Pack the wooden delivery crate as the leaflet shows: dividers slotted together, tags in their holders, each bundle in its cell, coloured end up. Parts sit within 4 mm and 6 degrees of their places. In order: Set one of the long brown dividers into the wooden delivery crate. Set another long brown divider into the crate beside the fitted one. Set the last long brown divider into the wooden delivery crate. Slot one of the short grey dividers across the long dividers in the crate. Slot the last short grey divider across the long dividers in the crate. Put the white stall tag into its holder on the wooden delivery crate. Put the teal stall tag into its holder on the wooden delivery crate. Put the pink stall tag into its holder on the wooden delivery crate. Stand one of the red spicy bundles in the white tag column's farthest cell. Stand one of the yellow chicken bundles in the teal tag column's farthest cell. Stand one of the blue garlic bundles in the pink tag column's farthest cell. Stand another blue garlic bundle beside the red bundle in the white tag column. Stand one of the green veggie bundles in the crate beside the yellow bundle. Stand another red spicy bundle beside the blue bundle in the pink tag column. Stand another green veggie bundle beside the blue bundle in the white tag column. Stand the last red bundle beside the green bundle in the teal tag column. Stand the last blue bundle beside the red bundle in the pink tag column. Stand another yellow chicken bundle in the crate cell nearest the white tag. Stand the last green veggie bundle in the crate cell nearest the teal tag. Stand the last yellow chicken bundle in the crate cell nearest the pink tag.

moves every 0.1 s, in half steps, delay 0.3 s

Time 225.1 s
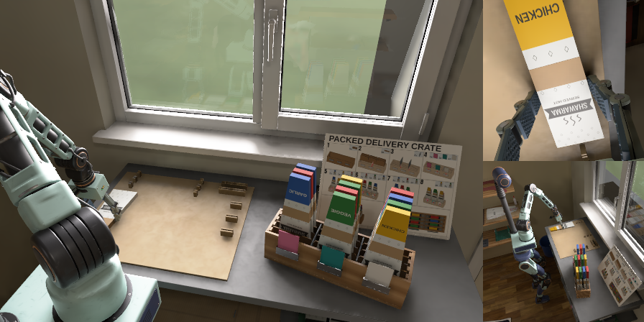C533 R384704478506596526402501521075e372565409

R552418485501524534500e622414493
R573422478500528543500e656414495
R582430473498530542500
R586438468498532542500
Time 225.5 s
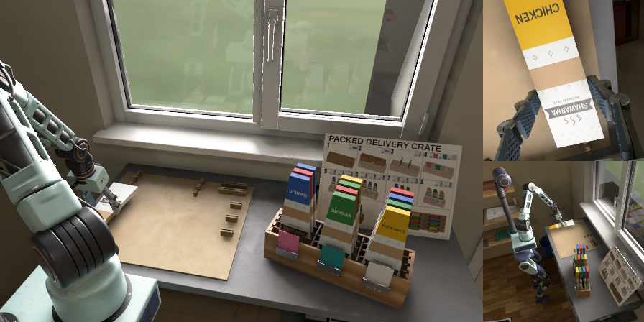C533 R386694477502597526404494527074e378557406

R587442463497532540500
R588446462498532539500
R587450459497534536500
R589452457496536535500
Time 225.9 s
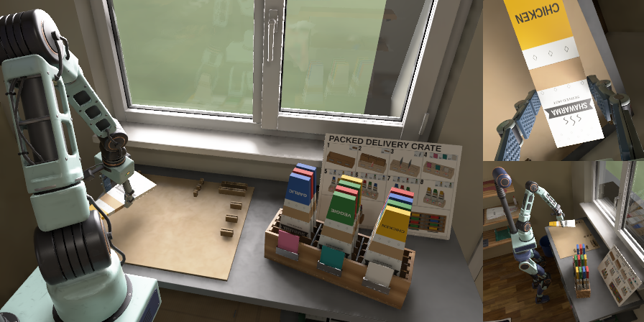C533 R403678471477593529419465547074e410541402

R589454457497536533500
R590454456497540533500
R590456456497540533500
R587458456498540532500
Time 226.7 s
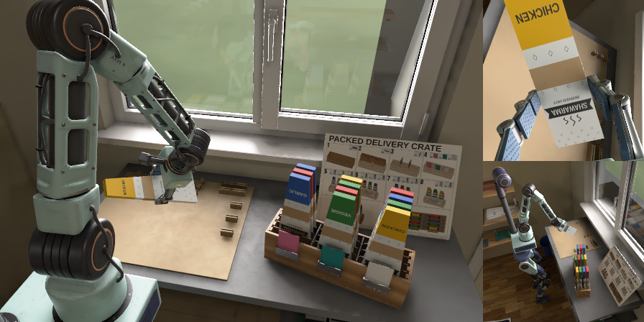C533 R441657452453573550483437576074e434533386

R587466456502546530500
R586468458504548528500
R587470456504548528500
R587470456506548528500
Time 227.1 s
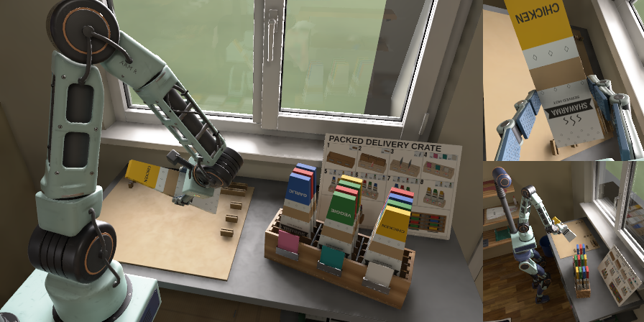C533 R460648441458562566523437574074e440533384

R585472459508548526500
R583474461509548527500
R583476461511550529500
R585480462512552527500
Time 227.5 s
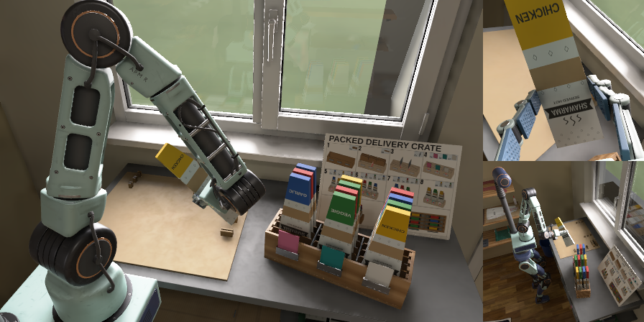C533 R479641431472552581560443557074e447535382

R583482465515550527500
R579486470515550527500
R579490473516550528500
R576494478519552528500e524514508
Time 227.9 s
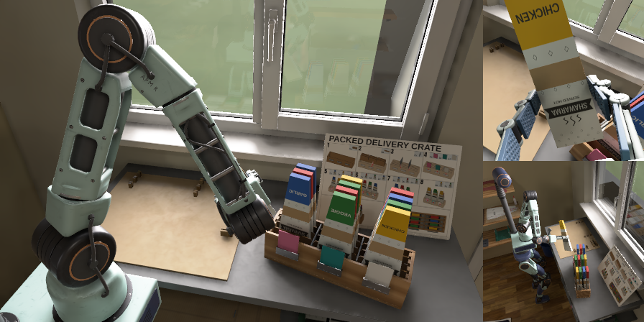C533 R498636422495541591586456524074e454536381

R575500485519552528500e520514513
R569512496518550529500
R561522507518544526500
R541528519511530519500
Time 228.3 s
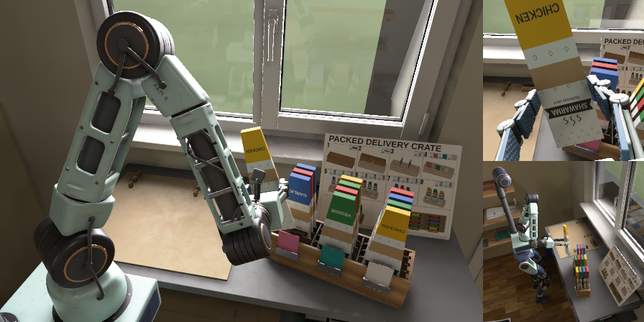C533 R515633416523530593596475485074e460539381

R523530526505514509500
R508520519
hold
hold
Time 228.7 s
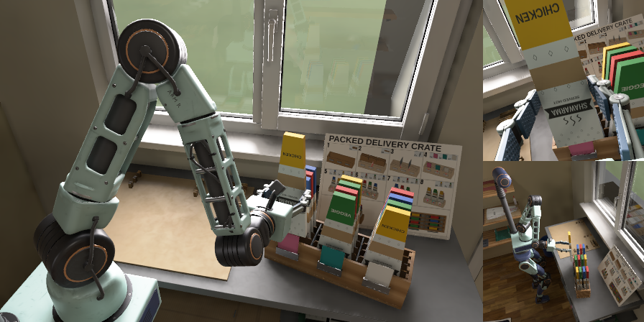C533 R528637416545526585589496454074e464543386

hold
R511516519
R517532533
R514540531
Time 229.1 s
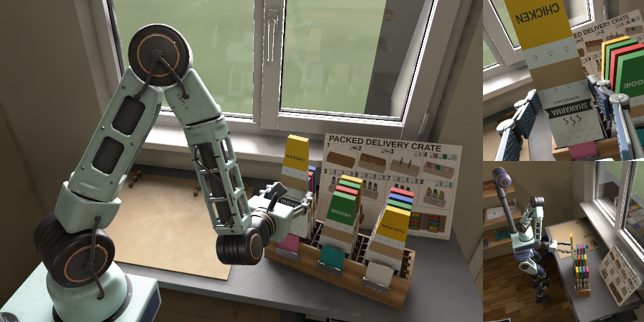C533 R529640419547525585588498452074e466545388

R506540512
R502546501
R500554500
R499570502
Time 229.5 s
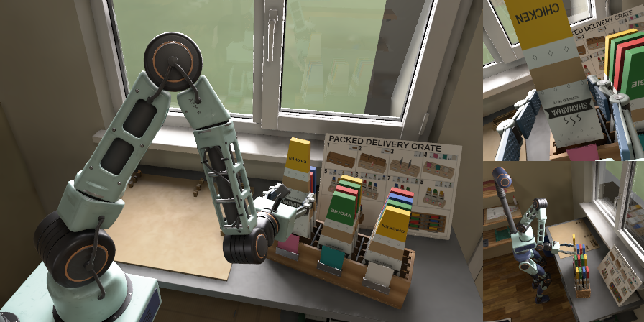C533 R532646424546525585588497453074e471550393

R500582500e559584528
R500580500e553584526
R500570500
R498550499
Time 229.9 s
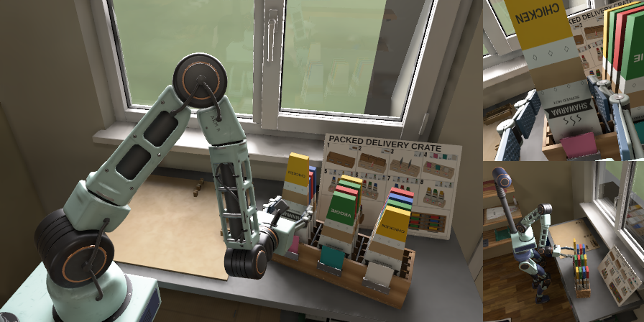C533 R532658424546525585588497453074e481561397

R498532499
R498514499
hold
R500500500
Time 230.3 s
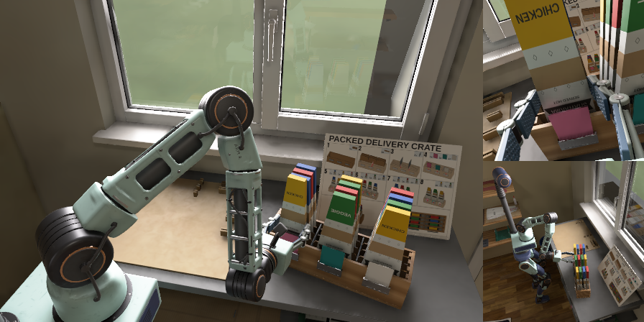C533 R532673424546525585588497453074e491576401

hold
R500500500501500498522
hold
R500500500500500500500
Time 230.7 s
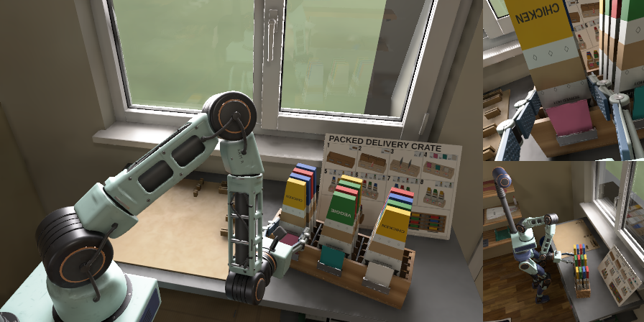C533 R532675424546525585588497453074e492578401

R500500500
R498498496
R491492483e506488479
R480480464e509474459
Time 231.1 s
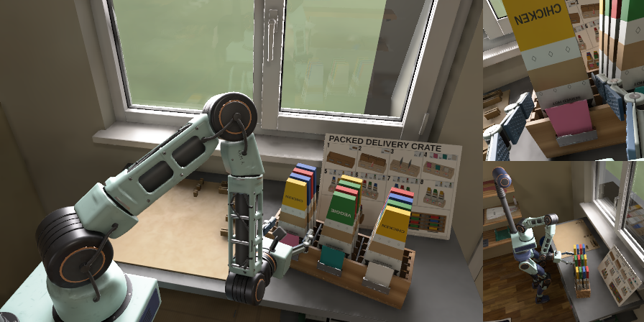C533 R532675424546525585588497453097e492578401

R470458441e503458447
R462438428e494438427
R461430427e484428422
R463430431e474426416
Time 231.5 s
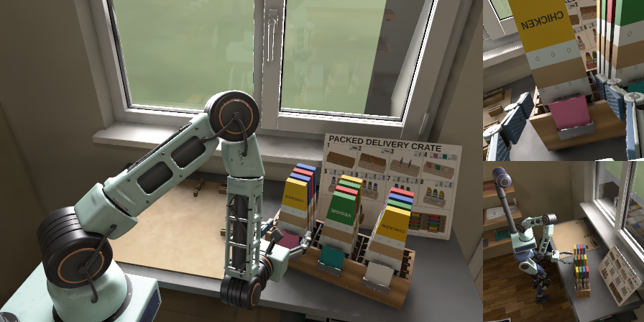C533 R529672419547525585588497453097e493576397

R470446447e475442435
R483464464
R492484484
R498496496
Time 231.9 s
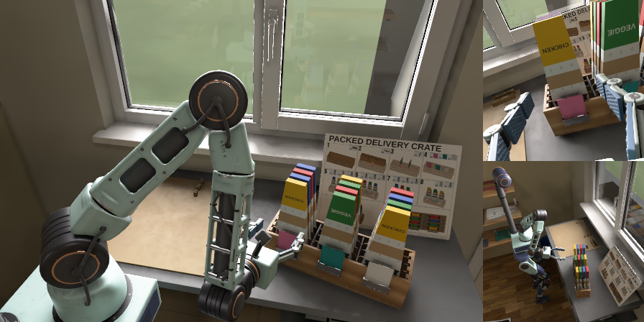C533 R520657403547525584588497452097e489561381

hold
hold
hold
hold
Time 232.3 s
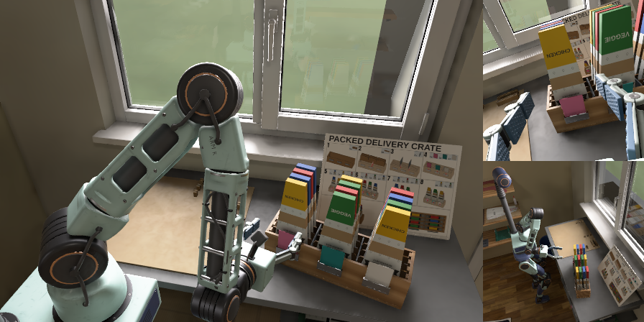C533 R519654400547525585588497452097e486556376

hold
hold
hold
hold
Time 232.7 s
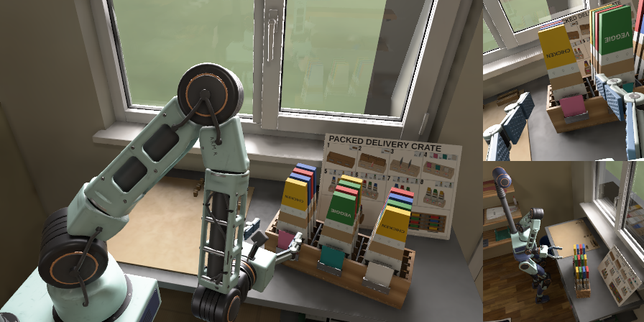C533 R519654400547525585588497453097e486556376

hold
hold
hold
hold
